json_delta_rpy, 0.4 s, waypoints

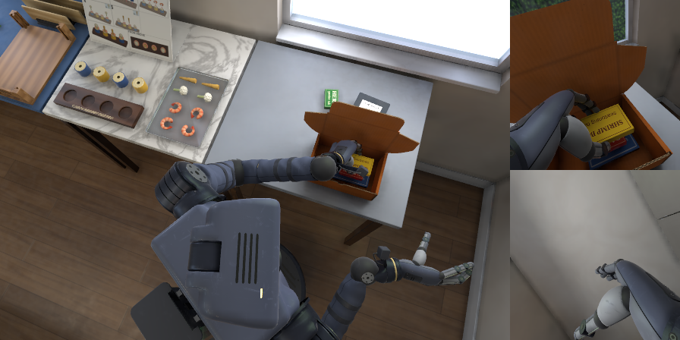R 498 -300 1090, 98 -3 -18, 3 -95 31, 96, tips 15 -12 123, 21 106 124, 4 106 125, -13 107 122, -28 104 102. L 553 52 968, 28 -31 -91, -86 -50 -9, 52, tips 16 -11 124, 23 -78 126, 6 -78 125, -10 -43 56, -22 -42 51. Base. Camera 94 -93 2010, 17 31 -94, 77 -64 -7

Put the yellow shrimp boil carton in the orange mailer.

{"right": {"position": {"x": 0.0, "y": -0.1, "z": 0.1}, "thumb": {"thumb_x": 0.0, "thumb_y": 0.1, "thumb_z": 0.0}, "index": {"index_x": 0.0, "index_y": -0.1, "index_z": 0.0}, "ring": {"ring_x": 0.0, "ring_y": -0.1, "ring_z": 0.0}}, "left": {"position": {"x": 4.8, "y": -1.3, "z": -21.9}, "rotation": {"roll": -0.1, "pitch": 0.0, "yaw": -0.1}, "grip": 0.39, "thumb": {"thumb_x": 1.0, "thumb_y": -21.0, "thumb_z": -3.0}, "index": {"index_x": -0.8, "index_y": 11.1, "index_z": -1.4}, "middle": {"middle_x": -0.2, "middle_y": 9.9, "middle_z": -2.1}, "ring": {"ring_x": -0.5, "ring_y": 0.4, "ring_z": -0.5}, "little": {"little_x": 0.7, "little_y": 0.8, "little_z": 0.7}}}
